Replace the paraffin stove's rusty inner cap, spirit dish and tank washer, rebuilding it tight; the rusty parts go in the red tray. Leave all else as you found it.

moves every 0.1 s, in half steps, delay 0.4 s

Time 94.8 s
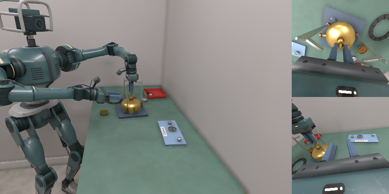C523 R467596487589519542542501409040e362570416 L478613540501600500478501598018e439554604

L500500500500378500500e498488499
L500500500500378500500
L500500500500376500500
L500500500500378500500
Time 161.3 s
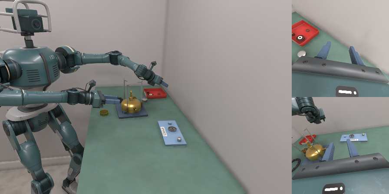C523 R466596471591519537538500407040e357570406 L531598541568553551560500420059e449564574

B528464501
B528463501
B528462500
B529463500
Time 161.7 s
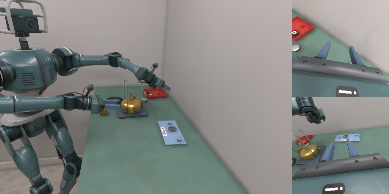C523 R467596455591519537538500407040e359570392 L533598525568553551560500420059e450564559

B528464500
B527466500
B524468500
B522471500
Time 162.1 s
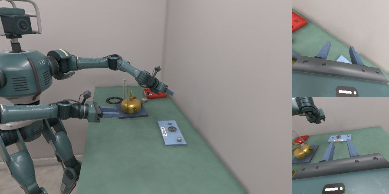C523 R469596435591519537538500407040e361570372 L535598506568553551560500420059e452564540

B519475500
B516479500
B512484500
B509489500
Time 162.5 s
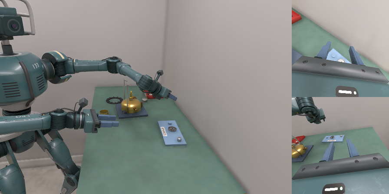C523 R471596417591519537538501407040e363570353 L537598488568553551561500420059e454564521

B505494500
hold
hold
hold
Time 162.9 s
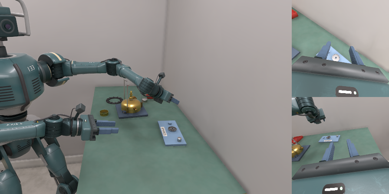C523 R472596407591519537538501407040e364570342 L538598477568553551561500420059e455564509

hold
hold
hold
hold
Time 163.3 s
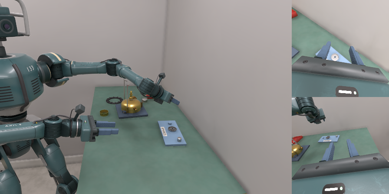C523 R472596406591519537538500407040e364570340 L538598476568553551561500420059e455564507

L500524500
L500552500
L500586500
L500608500
L498620499
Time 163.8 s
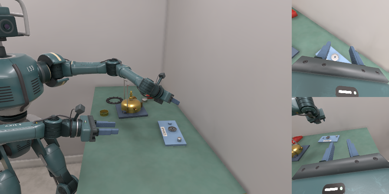C523 R472596406591519537538501407040e364570340 L538598476568553551561500420059e455564508

L498616501
L498592501
L499564502
L500532500
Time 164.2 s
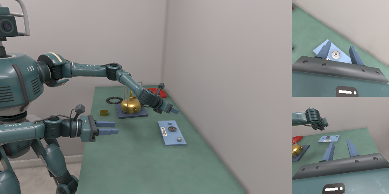C523 R472596406591519537538501407040e364570340 L538615476568553551561500420059e456572506

hold
L500500500
hold
hold
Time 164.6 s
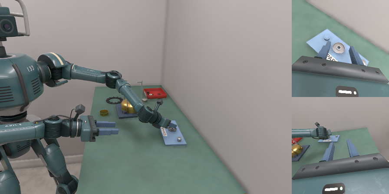C523 R472596406591519537538501407040e364570340 L538634476568553552561500420059e455581502

hold
hold
L501498502
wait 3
L510514507
L518528516
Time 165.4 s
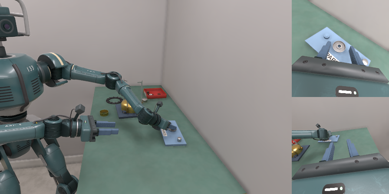C523 R472596406591519537538501407040e364570340 L538636476568553551560500420059e455582502

L520532516
L517526513
L510512507
L503504503500500500460
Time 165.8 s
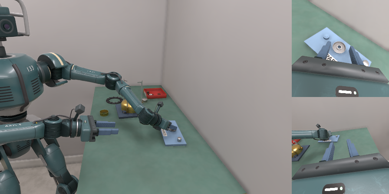C523 R472596406591519537538501407040e364570340 L539638478568553551561500420059e455582502

L500500500500502500460
L500500500500500500460
L502500501500500500460
L500500500500500500490
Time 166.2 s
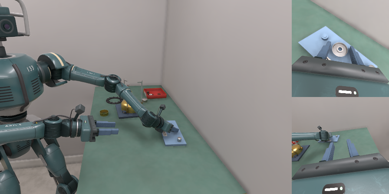C523 R472596406591519537538501407040e364570340 L542642480568553551560500420059e454585500

L500500500500500500490
L500500500500500500490
L500500500
hold
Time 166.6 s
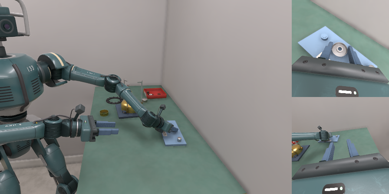C523 R472596406591519537538501407040e364570340 L542642480568553551560500420048e454585499

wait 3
L494486498
L486470498
L469450493500502500500
L449434488499506502500
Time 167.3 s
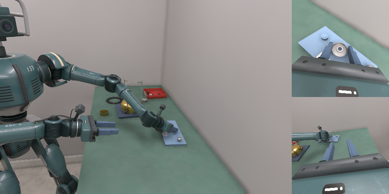C523 R472596406591519537538501407040e364570340 L542642480568553551560500420048e454585500

L434420484498510501500e498448568
L424412483498516501500e496448567
L418410481499520502500e489452568
L417412479501522502500
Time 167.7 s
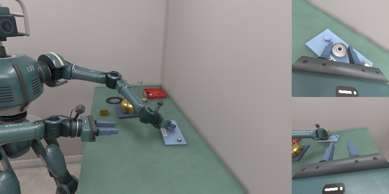C523 R472596406591519537538501407040e364570340 L537634479569553550559500419048e454582504

L417410477499524502500
L415412478500524500500
L415410478501522498500
L415412478501520498500
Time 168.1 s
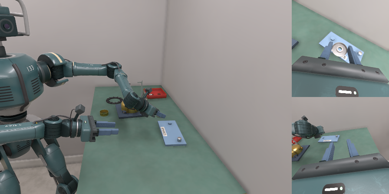C523 R472596406591519537538501407040e364570340 L521616475574554540548500412048e453571519

L417416479502516499500
L422422482502512499500e496462499
L438440485e499460496
L457462490500502500500e498464491
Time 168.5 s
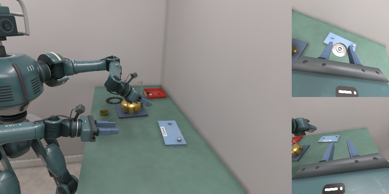C523 R472596406591519537538500407040e364570340 L503598470580554527533499406048e450565529

L479482494
hold
hold
L500500500
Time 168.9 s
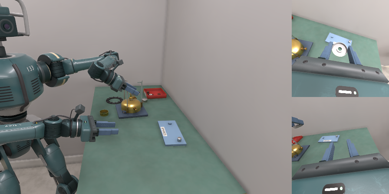C523 R472596406591519537538501407040e364570340 L488583467582553522526500403048e449558530

hold
B498503500
B495507500
B491512500
B487517500
B483522500
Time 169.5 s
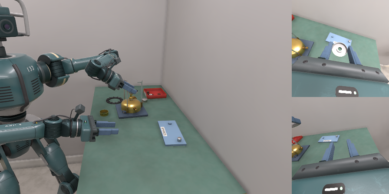C523 R472596406591519537538501407040e364570340 L487582466582553522526500403048e449555529

B480526501
B477529501
B476532501
B474534500
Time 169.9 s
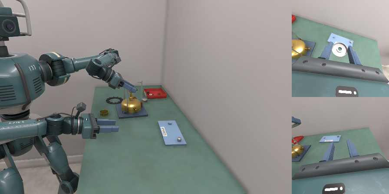C523 R472596411591519537538501407040e364570346 L486582472582553522526500403048e448555535

B472536500
B471537500
B471538501
B472538501
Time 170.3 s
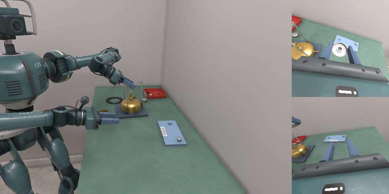C523 R470596427591519537538501407040e363570361 L484582487582553522526500403048e447555550

B472537501
B473535500
B475532500
B477530500
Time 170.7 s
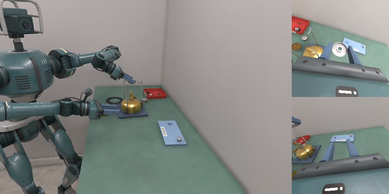C523 R468596447591519537538500408040e361570381 L482582507582553522526500403048e445555570

B479527501
B483523501
B486518500
B490514500
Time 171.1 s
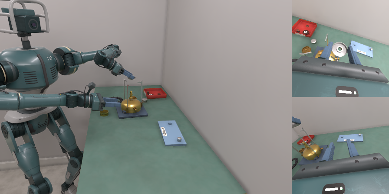C523 R466596466591519537538500408040e359570399 L481582526582553522526500403048e443555589

B493509500
hold
hold
hold
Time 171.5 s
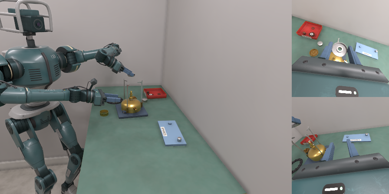C523 R465596479591519538538500408040e358570412 L479582539582553522526500403048e441555602

hold
hold
hold
hold
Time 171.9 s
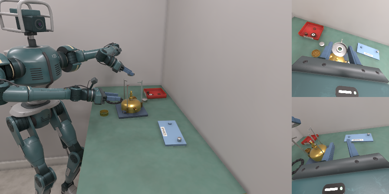C523 R465596482591519538538500408040e358570415 L479582542582553522526500403048e441555605

L481512495e502492494
L462526487e505484483
L445544481e507476467
L438560476e511472453
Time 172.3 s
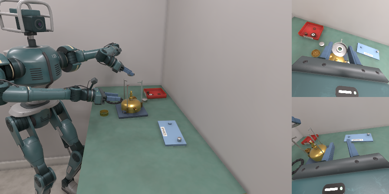C523 R465596482591519538538500408040e358570415 L479582542582553522526500403048e441555604

L459566482e509474459
L490564493499502502500e502478471
L528562506e499494498
L555554511e498510514
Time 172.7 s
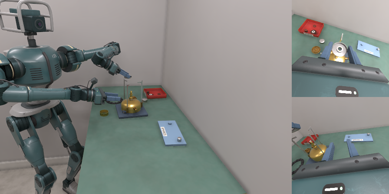C523 R465596482591519538538500408040e358570415 L472587540582553522526500403048e442552601

L560540515
L549524512
L525510507
hold
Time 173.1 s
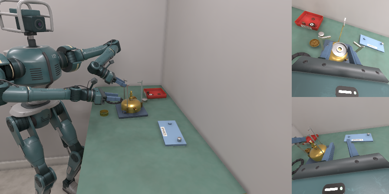C523 R465596482591519538538501408040e358570415 L469601538582553521525500403048e443548595

hold
hold
hold
hold
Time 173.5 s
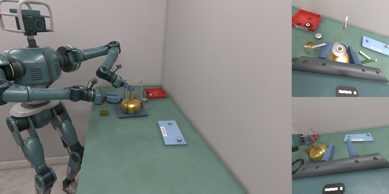C523 R465596482591519538538501408040e358570415 L479607540582553521525500403048e442551598

L502502501
L502504501
L500508500
L500510500
L501512498
L501512498
L500512500
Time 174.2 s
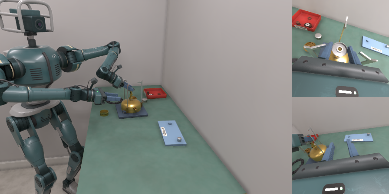C523 R465596482591519538538501408040e358570415 L479607540582553521525500403048e442551598

L500512500
L500512500
L500512500
L500510500
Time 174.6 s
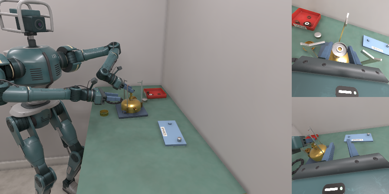C523 R465596482591519538538501408040e358570415 L479610540582553521525500403048e443552598

L498508499
hold
L500500500
hold
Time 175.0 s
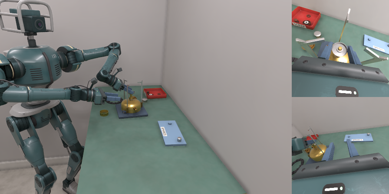C523 R465596482591519538538501408040e358570415 L479612540582553521525500403048e443554597

L500500500500500500510
hold
hold
hold
hold
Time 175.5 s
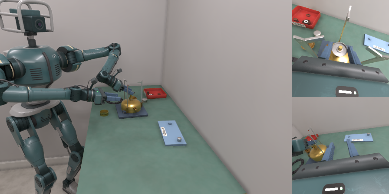C523 R465596482591519538538501408040e358570415 L479613540582553521525500403048e444554597

L487500496
L471500494
L451500490499500504500e504494485
L434502490495498509500e505494483
L416506497491496518500e502498492
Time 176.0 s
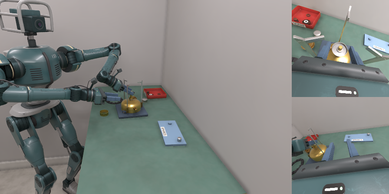C523 R465596482591519538538501408040e358570415 L479613540582553521525500403058e444554597

L404510510486494527496e498502514
L417512535484492535500e485506554
L445514557483492539491e467512597
L476516578482490543500
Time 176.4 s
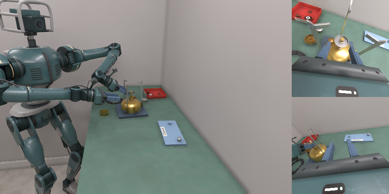C523 R465596482591519538538501408040e358570415 L470613538580556520525499403058e444554594

L501516592480490548494
L521514595482488551500
L532512594482488551494
L540512594482488549500
